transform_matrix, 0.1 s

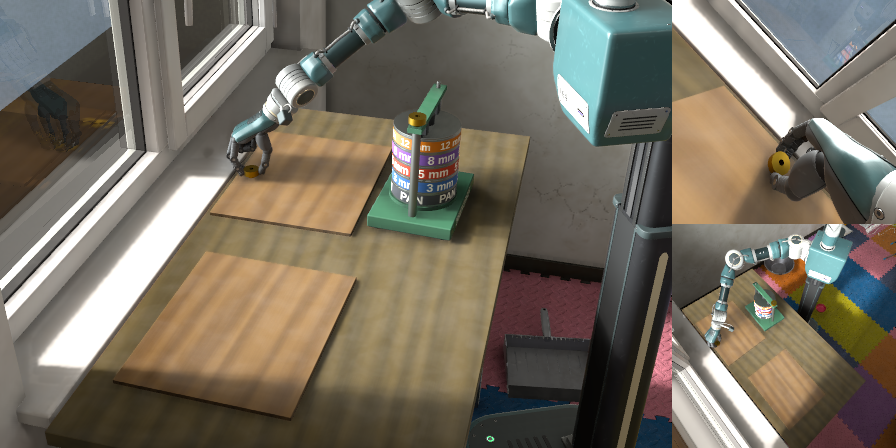R 632 -437 27, 0 0 -100, 98 -20 0, 28, tips 15 24 124, 24 67 125, 6 66 125, -10 40 63, -21 39 57. Base. Camera 782 1406 1052, -15 -83 -54, -98 18 0
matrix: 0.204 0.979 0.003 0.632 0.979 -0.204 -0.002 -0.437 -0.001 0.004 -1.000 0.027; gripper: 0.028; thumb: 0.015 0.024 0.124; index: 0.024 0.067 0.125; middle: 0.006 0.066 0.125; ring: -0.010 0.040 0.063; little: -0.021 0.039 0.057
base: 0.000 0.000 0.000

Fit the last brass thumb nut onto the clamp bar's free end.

matrix: 0.204 0.979 0.004 0.632 0.979 -0.204 -0.002 -0.437 -0.002 0.004 -1.000 0.027; gripper: 0.013; thumb: 0.017 0.045 0.118; index: 0.023 0.056 0.122; middle: 0.005 0.054 0.121; ring: -0.010 0.040 0.060; little: -0.020 0.039 0.056
